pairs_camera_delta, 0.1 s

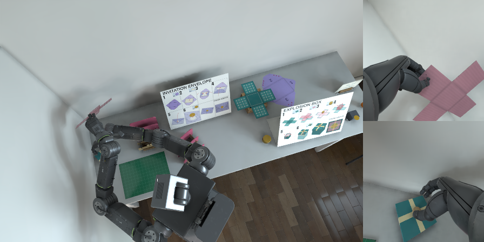R -493 194 1527, 7 71 70, -100 6 4, 42, tips 12 12 105, 20 66 105, 5 67 105, -9 34 55, -18 33 50. L -433 -22 1222, -47 -44 76, 36 70 62, 0, tips 13 -35 103, 20 -43 104, 5 -41 105, -9 -36 47, -18 -36 42. Base. Camera 1556, -5 -36 -93

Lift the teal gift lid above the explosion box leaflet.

R: position x=+1 y=+6 z=+15 grip=-1 thumb thumb_x=+0 thumb_y=+0 thumb_z=+0 index index_x=+0 index_y=+0 index_z=+0 middle middle_x=+0 middle_y=-1 middle_z=+0 little little_x=+0 little_y=+0 little_z=+0 | L: position x=+0 y=+0 z=+0 thumb thumb_x=+0 thumb_y=-25 thumb_z=-14 index index_x=-5 index_y=+15 index_z=-9 middle middle_x=-2 middle_y=+17 middle_z=-12 ring ring_x=+0 ring_y=+0 ring_z=+0 little little_x=+0 little_y=+0 little_z=+0 | base forward=+0 left=+0 turn_left=+0.0
